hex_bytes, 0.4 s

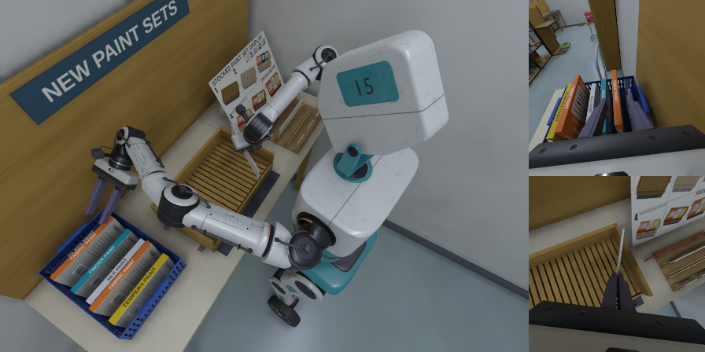R -28 877 651, -18 91 37, 89 -1 46, 3. L -458 835 350, -42 57 -70, -86 0 52, 45. Base. Camera 1057, 5 85 52, 100 -5 0

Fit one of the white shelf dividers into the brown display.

69D3E278797F7EA4C4FF8800800800800800800A62800800800
